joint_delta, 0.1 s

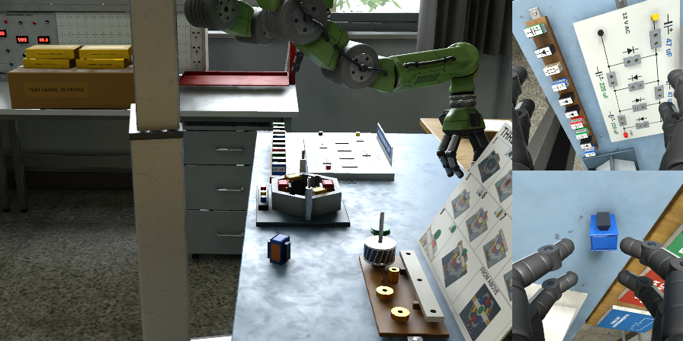R joints -15 29 11 53 126 117 146, 598 -126 95, 3 -26 -97, 99 15 -1, 42, tips 19 -29 146, 18 29 146, -18 28 147, -18 -29 146. L joints 38 -22 81 56 115 153 -132, 390 442 241, 0 0 -100, 88 -48 0, 126, tips 18 74 147, 18 -74 147, -18 -74 147, -18 74 147. Torso joints 803. Base. Camera -126 -1399 574, 16 93 -33, 99 -17 0

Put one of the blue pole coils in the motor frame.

R502522486481514480513499t500500500i500500500m500500500r500500500 L500500500499500500500500 B500500500
